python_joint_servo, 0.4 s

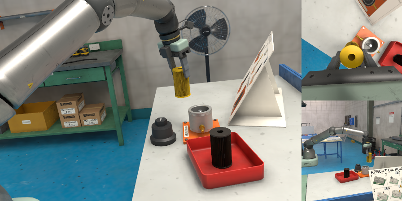R joints 39 58 26 47 -29 68 -149, 680 -372 1056, 13 -16 -98, -75 -66 1, 55. Torso joints 590. Base. Camera -326 -389 1315, 94 13 -33, 9 -99 -13
arm.servo_j([0.674, 1.017, 0.449, 0.817, -0.503, 1.192, -2.599])
arm.gripper.move(0.055)
torso.move(0.590)
base.move(0.000, 0.000, 0.000)

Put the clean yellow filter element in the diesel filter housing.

arm.servo_j([0.825, 0.936, 0.457, 1.013, -0.486, 1.083, -2.669])
arm.gripper.move(0.045)
